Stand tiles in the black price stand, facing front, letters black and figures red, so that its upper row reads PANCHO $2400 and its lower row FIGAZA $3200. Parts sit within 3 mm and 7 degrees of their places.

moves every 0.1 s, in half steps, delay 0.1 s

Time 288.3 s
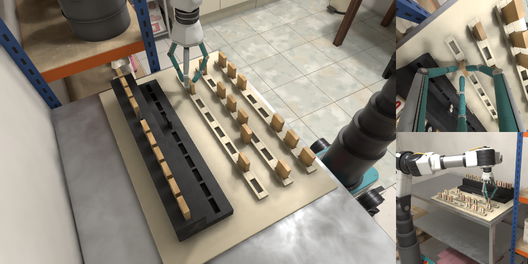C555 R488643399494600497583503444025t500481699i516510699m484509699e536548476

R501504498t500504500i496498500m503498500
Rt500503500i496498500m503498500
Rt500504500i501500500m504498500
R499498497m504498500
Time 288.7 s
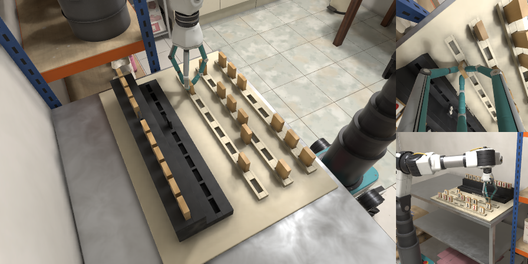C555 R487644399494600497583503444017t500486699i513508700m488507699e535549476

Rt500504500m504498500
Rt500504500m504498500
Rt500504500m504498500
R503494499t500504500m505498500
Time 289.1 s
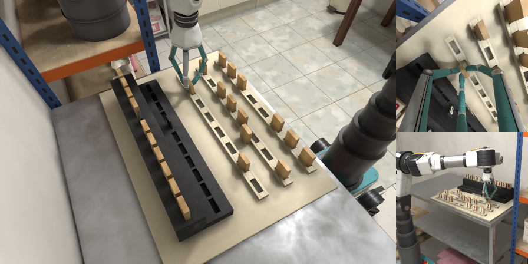C555 R487644399494600497583503444012t500490699i516509700m492504700e535549475

R503488499t500504500m505498500
R503468497t500505500i499499500m505498500
R505444491t500502500m502499499e503482499
R509426465t500505498i491495497m508496496e495468484
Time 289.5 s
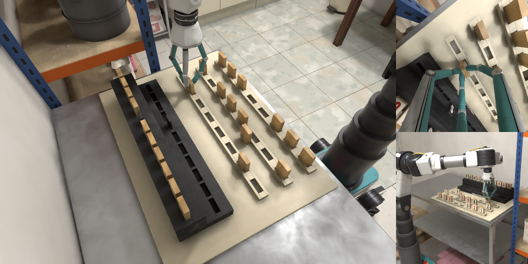C555 R487642398494600497583503444009t500494700i517510700m495503701e535548476

R514420435t500509495i484491494m514492493e480464458
R521434400t500513494i480489492m518489491e466466435
R525452376e456470413
R528472360501498498500e452472394
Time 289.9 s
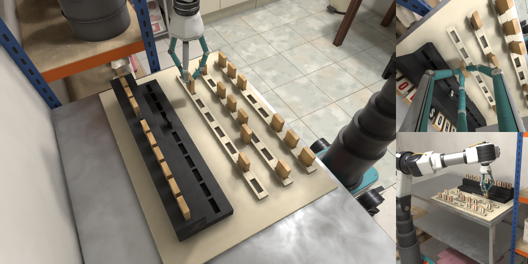C555 R488632389493600496583503444006t500495698i515509699m496502699e533543471

R530486354
R528494352498498499500
R531496350498498499500
R530498352
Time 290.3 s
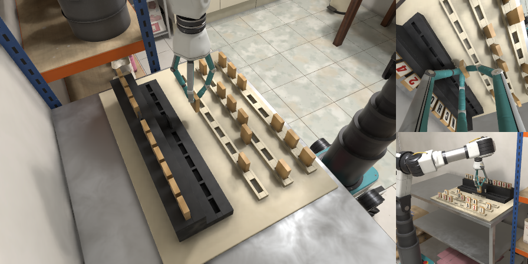C555 R492630367494600497583503445005t500495698i515509699m496502699e525539454

R531496350
R531498350498498499500e480498370
R531498350
R530496352
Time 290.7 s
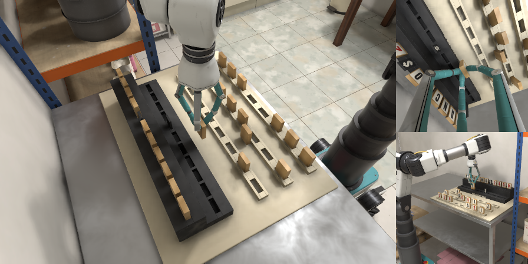C555 R496630344495600496584502445005t500495698i515509699m496502699e520538434

R530496352497498501500
R530498352
R530502354497498501500
R528510364
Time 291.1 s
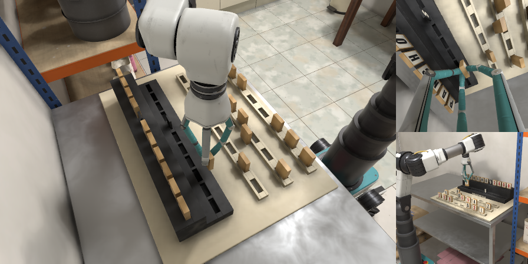C555 R499629321495600496584502446005t500495698i515509699m496502699e520538413

R525518382498498499500
R518528416
R511536451
R507528477
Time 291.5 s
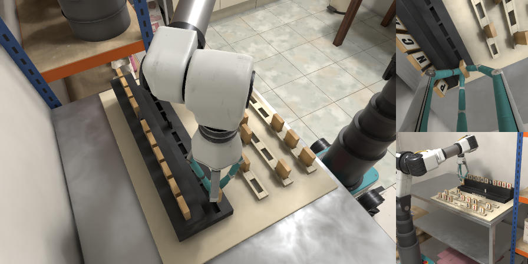C555 R503633304496600496585501447005t500495698i515509699m496502699e522542395

hold
hold
hold
R502500501499500502500
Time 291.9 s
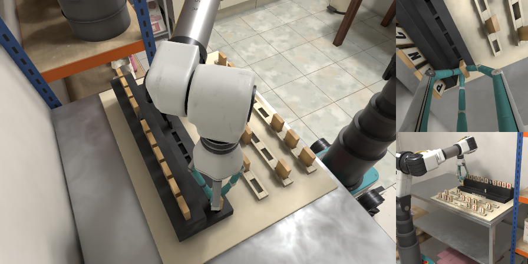C555 R503636302496600495585501447005t500495698i515509699m496502699e523545392

hold
R502498501
hold
R499500497
R497504495500502500500
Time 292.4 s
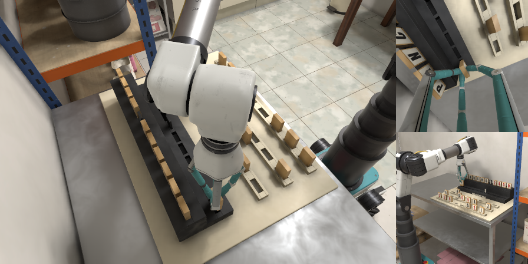C555 R503636302495600495585502447005t500495698i515509699m496502699e522545392

R495508494
R499510496
R501512496
R503514499
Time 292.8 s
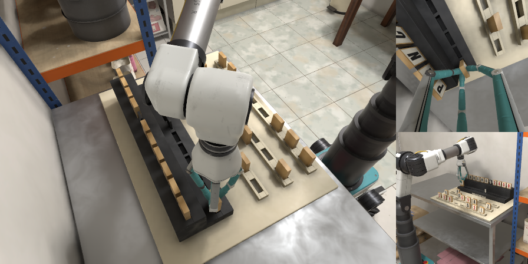C555 R502637302495600495584501446005t500495698i515509699m496502699e523546391

R503514499
R503514499
R503512499
R503508499
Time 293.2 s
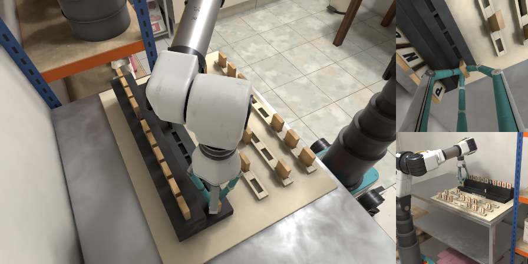C555 R502640302495600495584501446005t500495698i515509699m496502699e523547391

hold
hold
hold
hold
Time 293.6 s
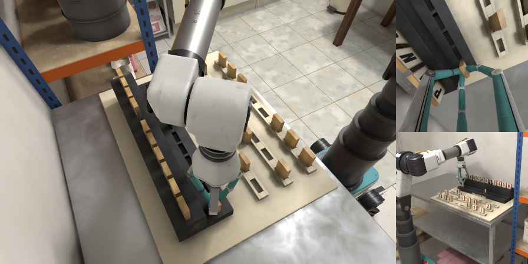C555 R502641302495600495584501446005t500495698i515509699m496502699e522548391

hold
R504500499i482490493
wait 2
R503500499t500506498i491495497m509495496
R501500498t500501500i500500501m500500501
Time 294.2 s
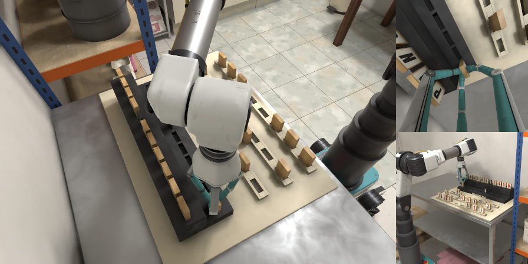C555 R502641302495600495584501446005t500495698i515509699m496502699e522548391

Rt500499500i501501500m499501500
Rt500499500i501501500m499501500
Rt500498499i501501499m499501499
R502492501t500497500i501501500m498501500
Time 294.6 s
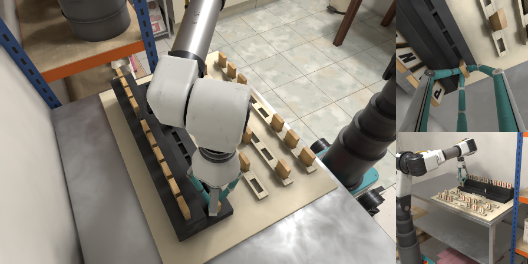C555 R502641301495600495584501446010t500493699i518510700m494503700e523548391

R504470501t500489501i506504500m489506500
R504444508t500486501i509505500m486508500
R506422533i506503500e495450536
R509414566t500495500i501501500m495503500
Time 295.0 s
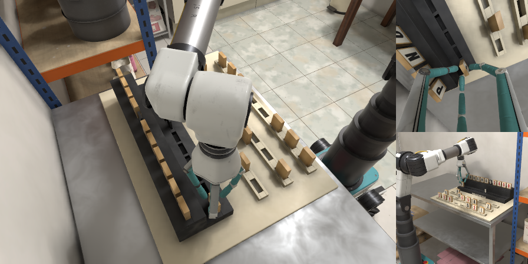C555 R502637302495600495584501446034t500480699i525514700m482510699e523546391

R511432604t500498500i498499500
R515456631i497498500
R516482648i496498500
R516496654503502499500i497498500
